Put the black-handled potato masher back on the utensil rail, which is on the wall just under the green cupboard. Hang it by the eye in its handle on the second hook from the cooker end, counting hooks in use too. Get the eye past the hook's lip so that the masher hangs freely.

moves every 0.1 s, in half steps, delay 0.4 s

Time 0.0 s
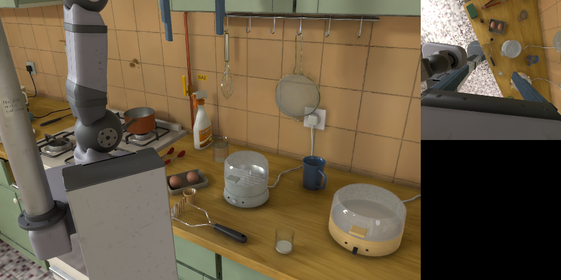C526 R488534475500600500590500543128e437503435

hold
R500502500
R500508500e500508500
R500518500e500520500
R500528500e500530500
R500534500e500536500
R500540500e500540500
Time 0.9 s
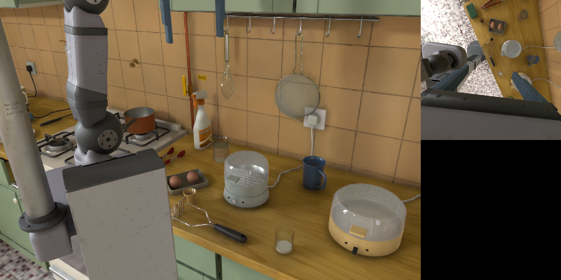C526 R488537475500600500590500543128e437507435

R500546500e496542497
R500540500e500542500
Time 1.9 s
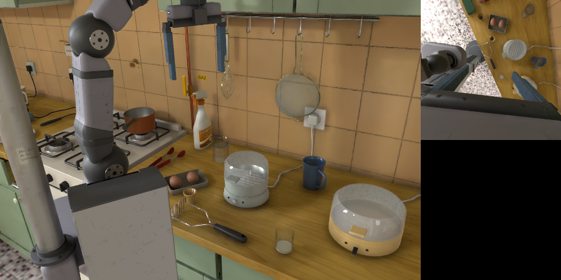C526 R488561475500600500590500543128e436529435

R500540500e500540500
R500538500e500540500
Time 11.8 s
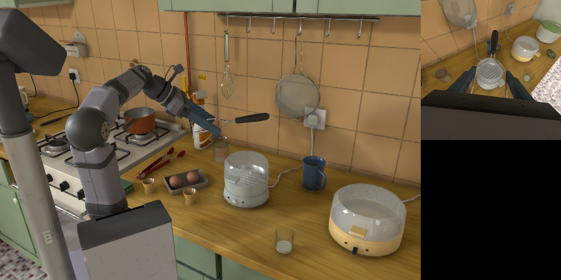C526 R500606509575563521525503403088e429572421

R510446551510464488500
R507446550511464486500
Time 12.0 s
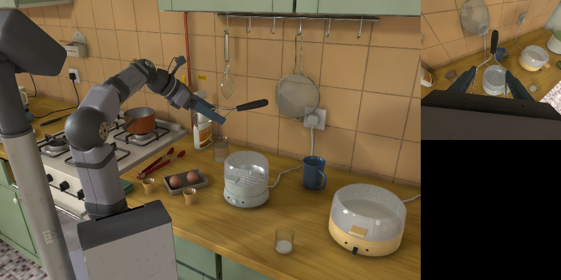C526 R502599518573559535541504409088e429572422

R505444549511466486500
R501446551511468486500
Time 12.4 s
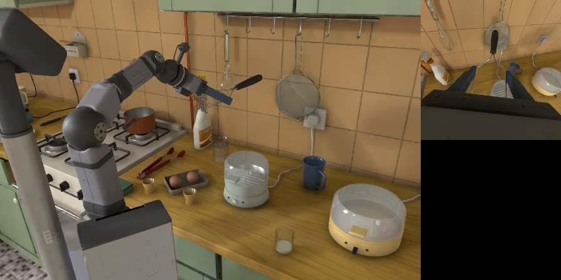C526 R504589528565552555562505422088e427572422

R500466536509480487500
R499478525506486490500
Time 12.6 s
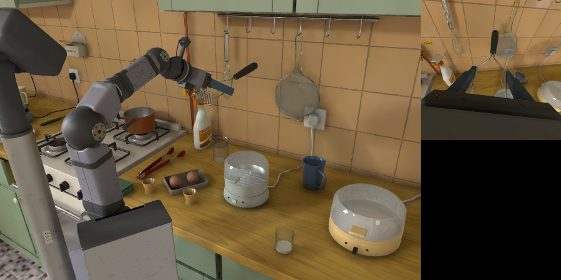C526 R505583533560546565572504430088e427572423

R502486517505492493500
R500492509503496496500
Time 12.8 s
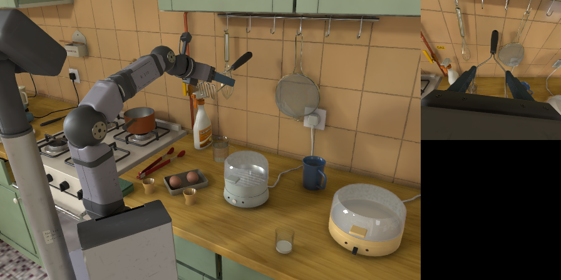C526 R505578539555541573579503438088e428572425

R498496505
R498498501502498499500
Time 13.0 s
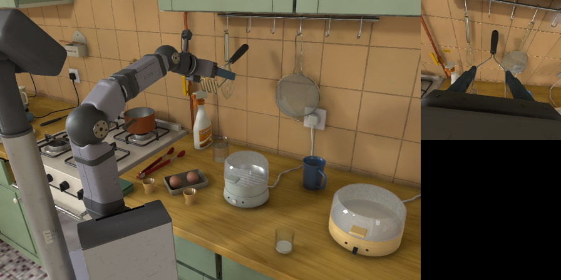C526 R505575542552536577583501444088e428571426

hold
hold
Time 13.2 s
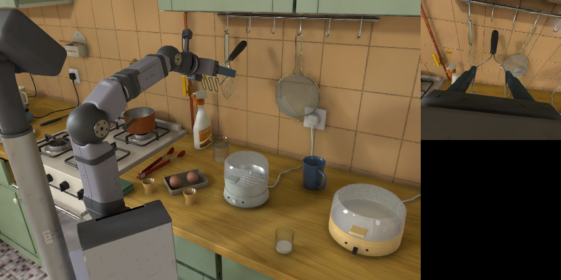C526 R505575543552535578583500445088e429571426

hold
R499486507
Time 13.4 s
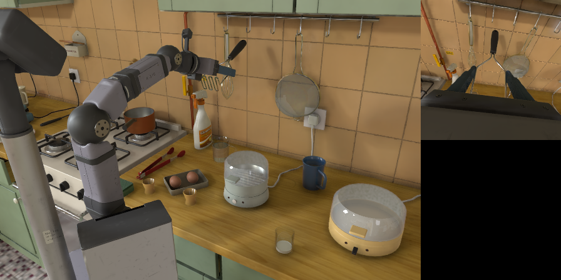C526 R505575543551535578584500445088e429571426

R499470516498498501500
R499452525496496502500
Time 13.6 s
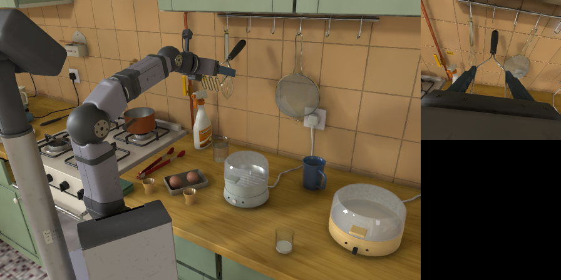C526 R505575543551535579584500445088e429571426

R498442532496496502500
R501446529496498502500
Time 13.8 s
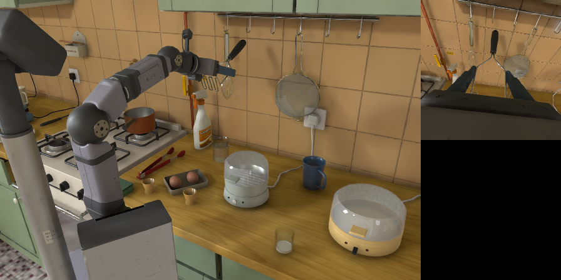C526 R505574544551535579584500445088e429571427

R505456524496498502500
R506468517496498502500
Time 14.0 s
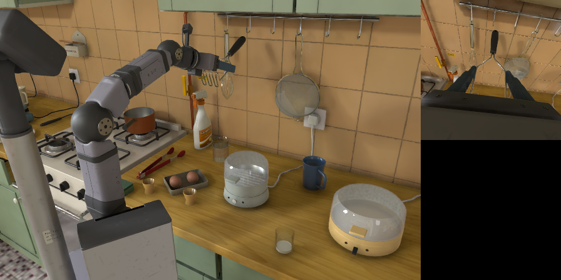C526 R505569546550537578584500446088e432571431

R505476511498500501500
R504484507500500500500
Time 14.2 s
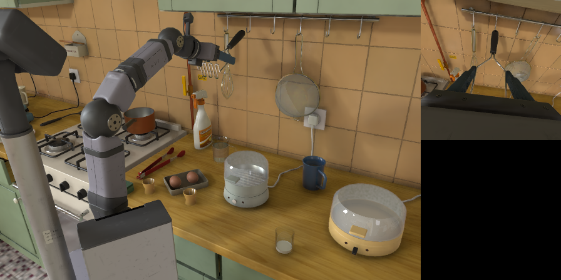C526 R505562550549540578585500447088e435572437

R502488504500500500500
hold
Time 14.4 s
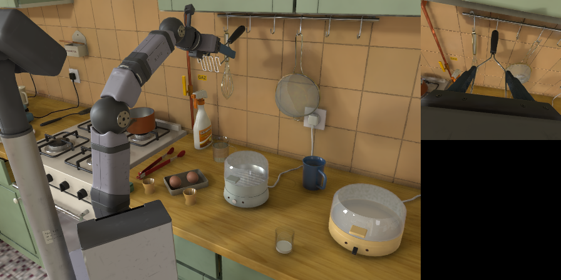C526 R506560551548542577585500448088e439572442

hold
hold
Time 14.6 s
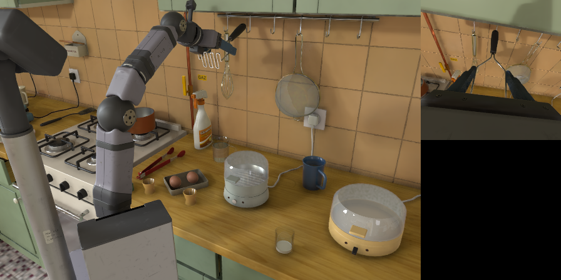C526 R506558552548542577585500448088e440573445

hold
R504498504
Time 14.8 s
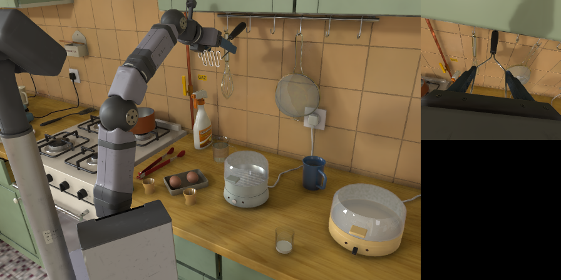C526 R506557552548543577585500447088e441573446

R506500508
R507502510
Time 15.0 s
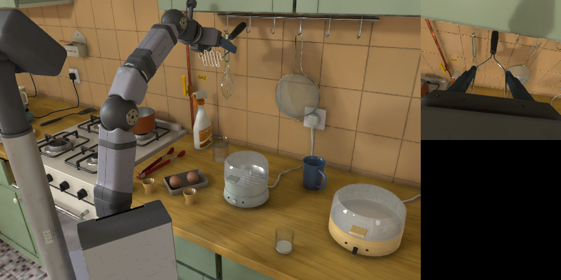C526 R506557552548542577585500447088e441573446

R507502510
R504504507
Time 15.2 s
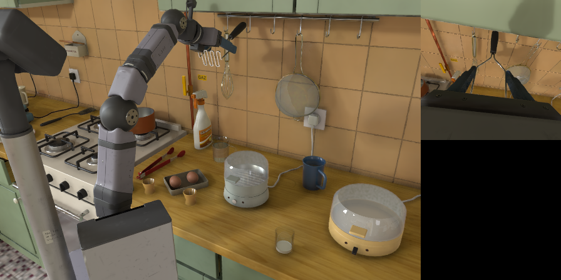C526 R506557553548542577585500447088e441573446

R502508504
R501508502
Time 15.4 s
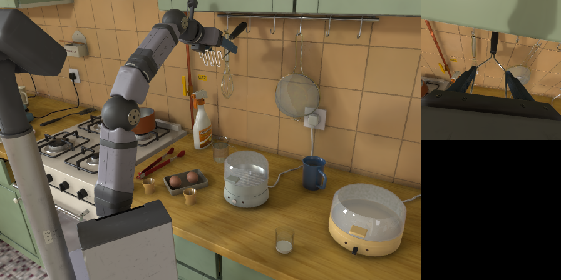C526 R507558554548542577585500447088e442574447

R500508500
R501510502
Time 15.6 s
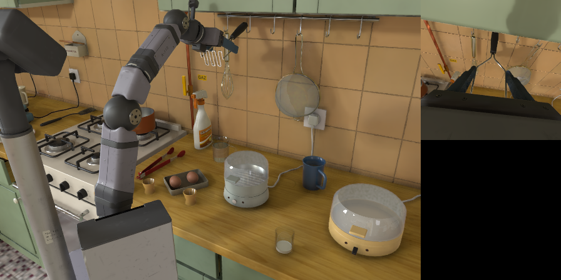C526 R508558555548542577585500447088e442574448

R501512502496500502500
R501514502
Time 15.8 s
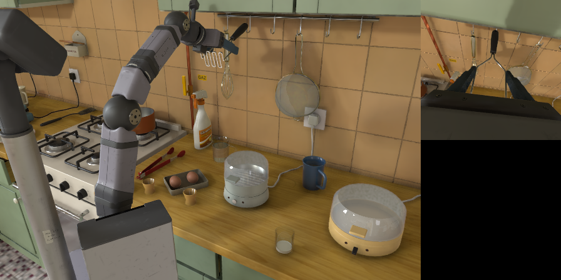C526 R508559555548542577585500447088e442574447

R501516502
R501514502
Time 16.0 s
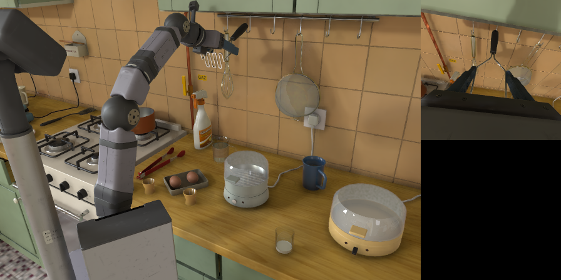C526 R508560555548541578585500448088e441573446

R501512502
hold
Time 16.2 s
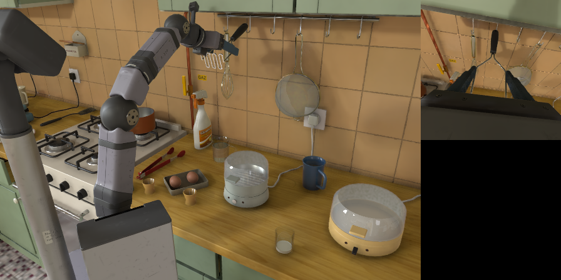C526 R508560555548541578585500448088e441573446

hold
hold
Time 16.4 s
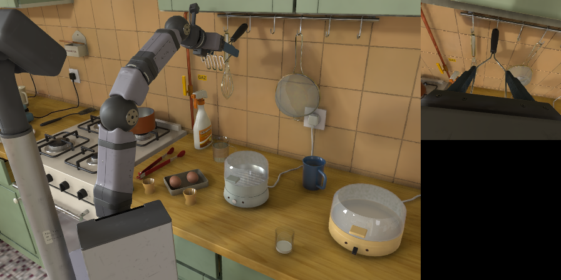C526 R508561555548541577585500448088e441573446

R500494500
R499486498496500504500
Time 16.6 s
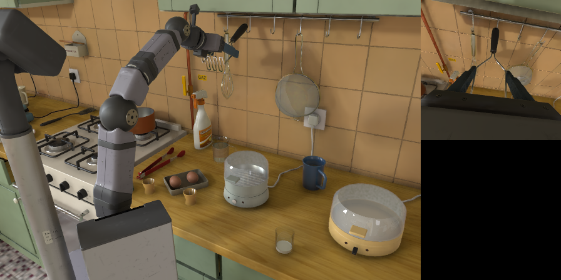C526 R508562555548541577585500448088e441573446

R502480499496500504500
R503480501496500502500
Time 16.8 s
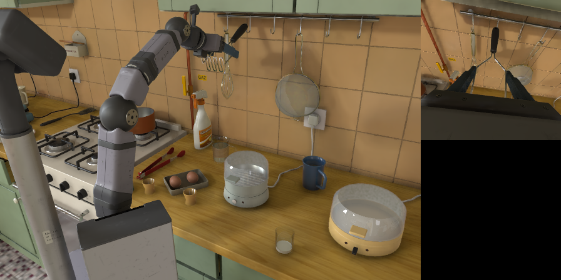C526 R508562555548542577585500448088e441573446

R503484501
R502490499500500500500
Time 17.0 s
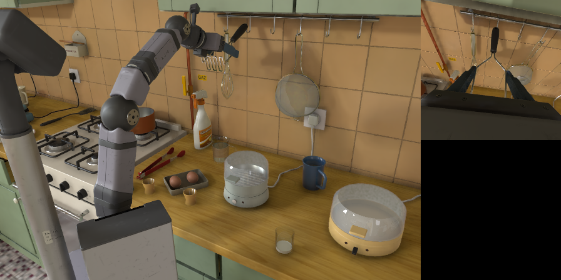C526 R508561555547544576585500448088e442574448

R502492499
hold
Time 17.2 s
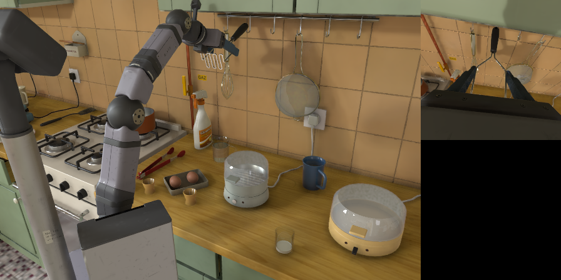C526 R508559555546546575585500447088e445575452

hold
hold
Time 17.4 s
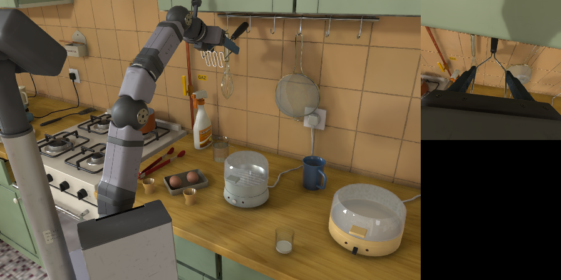C526 R509558555546547575585500447088e446576453

hold
hold
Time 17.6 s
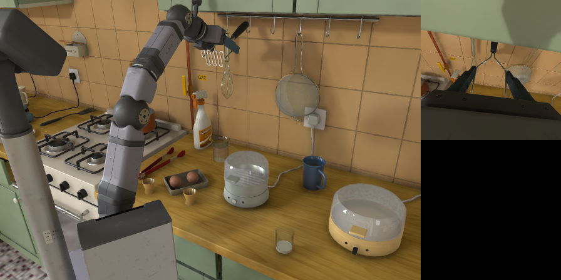C526 R509558555546547575585500447088e446576454

R500502500
R501506502500500500500
R501508502
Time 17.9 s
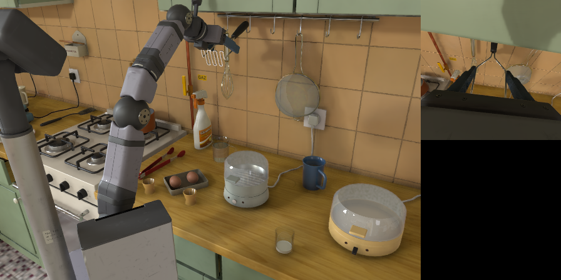C526 R509558555546547575585500447088e446576454

R501510502
R501508502
R501506502
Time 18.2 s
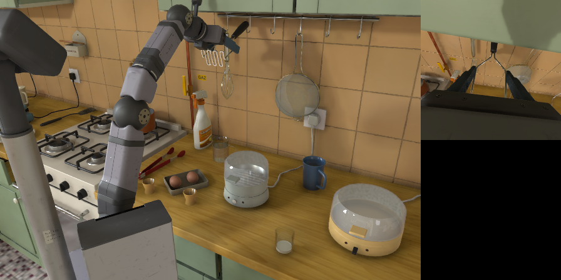C526 R509559555546547575585500447088e446576454

R501508502
R501508502
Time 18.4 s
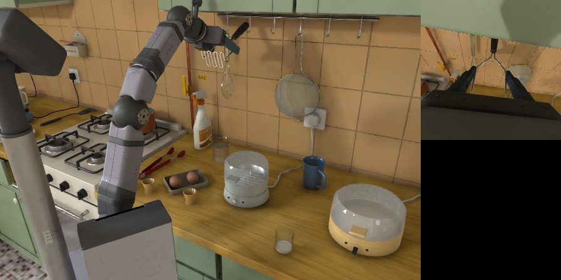C526 R509560555546547575585500447088e445576453

R500506500
R500506500
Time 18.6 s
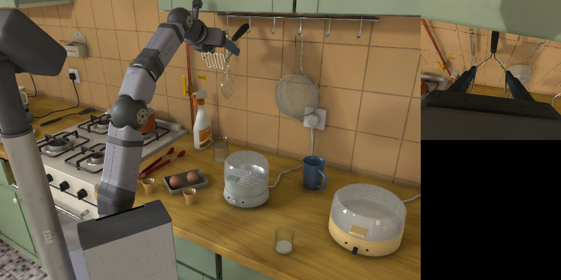C526 R509561556546547575585500447088e445576452

R501506502
R501506502
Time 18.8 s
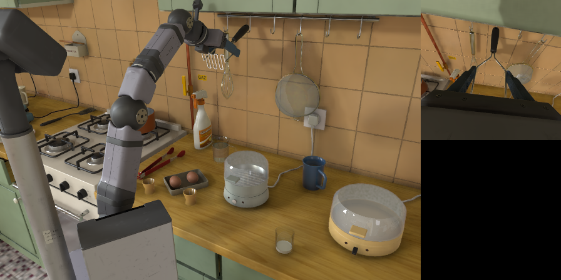C526 R509562556546547575585500447088e445575452

hold
hold
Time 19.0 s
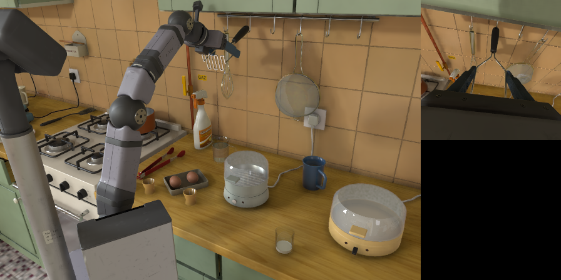C526 R509562556546547575585500447088e444575451

hold
hold
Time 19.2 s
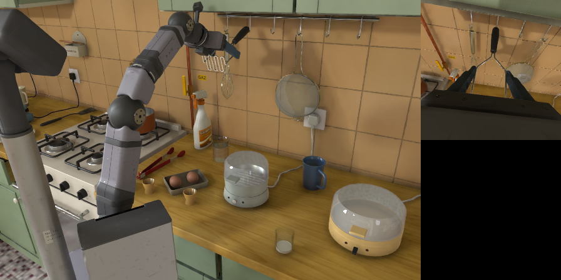C526 R509563556546547575585500448088e444575451

R504514507508502494500
R508528512517502489500
